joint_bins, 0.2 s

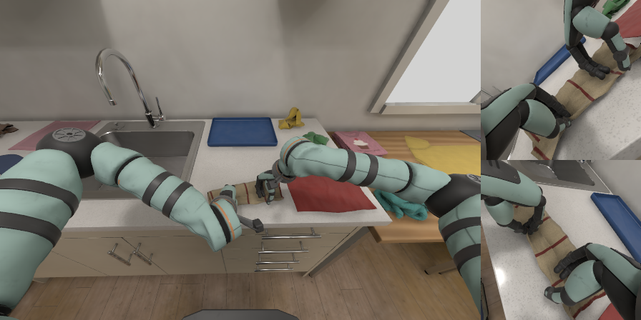R joints 73 53 -61 116 97 -88 77, 440 -77 935, -31 1 -95, 83 48 -27, 25, tips 13 21 104, 18 58 105, 3 57 105. L joints 96 37 -96 130 72 -116 164, 426 24 926, 23 -6 -97, -97 -7 -23, 0, tips 13 -36 102, 17 -46 105, 4 -43 102. Torso joints 234. Base. Head 0 35. Camera 153 -1 1364, 73 0 -68, 0 -100 0

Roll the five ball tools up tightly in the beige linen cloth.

127 130 128 131 127 128 129 77 128 128 128 128 128 128 128 128 128 128 128 128 128 128 128 128 0 128 128 128 128 128 128 128 128 128 128 128 128 128 128 128
